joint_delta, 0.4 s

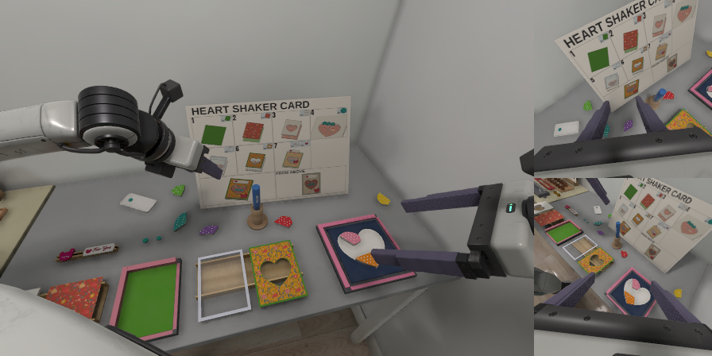R joints 43 47 -34 121 -98 79 -15, 445 -96 208, 23 63 -74, 94 -34 0, 128. L joints 72 79 -70 135 -121 76 61, 461 314 196, 57 3 -82, 5 -100 -1, 60. Torso joints 380. Base. Head 22 44. Camera 147 30 553, 67 27 -69, 37 -93 0

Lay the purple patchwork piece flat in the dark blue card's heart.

L392583437544383349493486
